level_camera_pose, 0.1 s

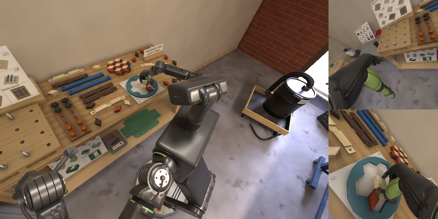R -43 813 868, 1 100 1, -88 0 47, 17, tips 15 25 124, 16 69 125, 7 45 63, -10 42 56, -22 42 51. L -312 605 103, -1 100 0, 96 1 -28, 96, tips 15 12 123, 21 -106 124, 4 -106 125, -13 -107 122, -28 -104 102. Base. Camera 889, 11 79 61, 99 -14 0
R489703467501600501412500547017t500500500i500500500m500500500r500500500l500500500 L422651276499600500596501472096t500500500i500500500m500500500r500500500l500500500 B500500500

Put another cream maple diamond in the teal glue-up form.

R486704463501600501406500535002t501512497i501488497r500499501
